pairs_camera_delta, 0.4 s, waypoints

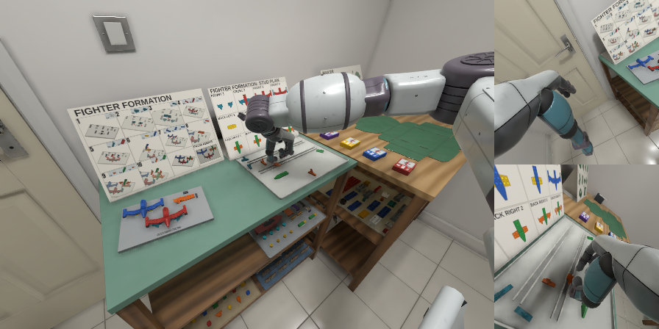R 124 -17 731, 2 80 60, 82 -36 45, 5, tips 24 40 133, 26 77 136, 9 55 93. L -489 153 140, 0 81 58, 55 49 -68, 119, tips 22 14 152, 30 -130 154, 6 -130 154. Base. Head -34 36. Camera 450, 0 -81 -58

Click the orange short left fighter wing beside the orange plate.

R: position x=-9 y=+9 z=+21 rotation rx=+0.0 ry=+0.4 rz=+0.3 grip=-1 thumb thumb_x=+0 thumb_y=+0 thumb_z=+0 index index_x=+0 index_y=+0 index_z=+0 middle middle_x=+0 middle_y=+0 middle_z=+0 | L: position x=+0 y=+0 z=+0 | base forward=+0 left=+0 turn_left=+0.0 | head pan=+0.1 tilt=+0.0
